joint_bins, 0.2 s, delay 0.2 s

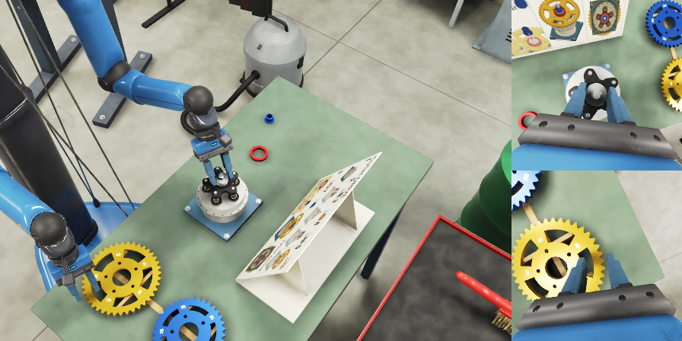R joints 8 -17 113 -6 -77 -162, 399 -282 937, 31 -15 -94, -42 -91 0, 38. L joints -4 4 108 13 -85 154, 546 134 1040, 42 -26 -87, -52 -85 0, 39. Torso joints 845. Base. Camera 1013 -506 2179, -28 50 -82, 86 51 1

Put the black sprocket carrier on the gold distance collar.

128 128 128 128 128 128 104 128 127 124 128 133 127 0 128 128 128 128
